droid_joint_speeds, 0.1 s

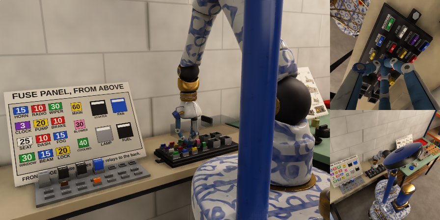R joints -22 24 -13 123 9 34 -9, 432 67 60, 0 0 -100, 98 20 0, 0, tips 0 -10 147, 7 1 146, -6 2 146. Torso joints 524. Base. Camera -384 394 376, 94 -27 -22, -29 -96 -3

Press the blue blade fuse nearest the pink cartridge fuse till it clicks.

[0.04, 0.21, 0.03, -0.34, 0.02, 0.14, 0.00, 1.00, 0.000, 0.000, 0.000, 0.000, 0.000, 0.000, 0.000, 0.000, 0.000, 0.001, 0.000, 0.000, 0.00]
